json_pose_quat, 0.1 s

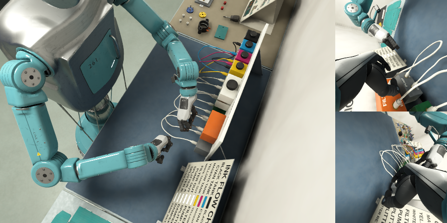R 493 -166 103, 43 0 -90, -1 100 0, 17, tips 17 24 106, 17 69 108, 7 44 74. L 537 -28 160, 52 0 -86, -1 100 -1, 16, tips 17 -25 106, 17 -69 107, 6 -43 70. Base. Camera 571 -446 1088, -14 41 -90, 90 43 6
{"right": {"position": [0.493, -0.166, 0.103], "rotation": [0.220, -0.005, 0.976, 0.001], "gripper": 0.017, "thumb": [0.017, 0.024, 0.106], "index": [0.017, 0.069, 0.108], "middle": [0.007, 0.044, 0.074]}, "left": {"position": [0.537, -0.028, 0.160], "rotation": [0.269, -0.006, 0.963, -0.002], "gripper": 0.016, "thumb": [0.017, -0.025, 0.106], "index": [0.017, -0.069, 0.107], "middle": [0.006, -0.043, 0.070]}, "base": [0.000, 0.000, 0.000]}

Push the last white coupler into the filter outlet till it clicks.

{"right": {"position": [0.467, -0.181, 0.134], "rotation": [0.218, -0.006, 0.976, 0.001], "thumb": [0.016, 0.025, 0.107], "index": [0.016, 0.069, 0.108]}, "left": {"position": [0.502, -0.015, 0.177], "rotation": [0.268, -0.005, 0.963, -0.001], "gripper": 0.018, "thumb": [0.017, -0.024, 0.107], "index": [0.017, -0.070, 0.107], "middle": [0.007, -0.044, 0.075]}}
